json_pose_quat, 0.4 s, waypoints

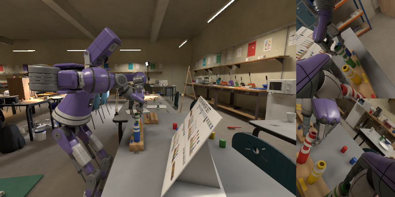R 455 -192 975, 0 -1 -100, 78 62 0, 15, tips 15 25 124, 15 65 125, 6 45 63, -10 42 56. L 422 -37 974, 0 0 -100, -31 95 0, 13, tips 16 -27 124, 16 -66 125, 7 -45 63, -10 -43 56. Base. Camera 642 -903 1181, -17 97 -15, 99 17 -1
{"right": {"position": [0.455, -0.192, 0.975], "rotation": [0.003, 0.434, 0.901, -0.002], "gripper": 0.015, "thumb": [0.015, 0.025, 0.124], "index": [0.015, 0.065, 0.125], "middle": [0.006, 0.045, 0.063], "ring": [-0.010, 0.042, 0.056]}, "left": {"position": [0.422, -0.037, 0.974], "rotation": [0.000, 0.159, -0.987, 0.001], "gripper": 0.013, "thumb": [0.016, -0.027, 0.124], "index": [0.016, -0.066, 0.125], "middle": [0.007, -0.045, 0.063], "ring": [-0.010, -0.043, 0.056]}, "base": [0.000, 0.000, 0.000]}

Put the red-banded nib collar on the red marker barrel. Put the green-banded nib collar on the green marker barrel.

{"right": {"position": [0.455, -0.192, 0.971], "rotation": [0.000, 0.435, 0.901, 0.002], "gripper": 0.001, "thumb": [0.017, 0.042, 0.120], "index": [0.017, 0.047, 0.119], "ring": [-0.010, 0.041, 0.057]}, "left": {"position": [0.419, -0.038, 0.970], "rotation": [-0.011, 0.159, -0.987, 0.002], "gripper": 0.000, "thumb": [0.017, -0.044, 0.119], "index": [0.017, -0.049, 0.120], "middle": [0.007, -0.044, 0.063]}}
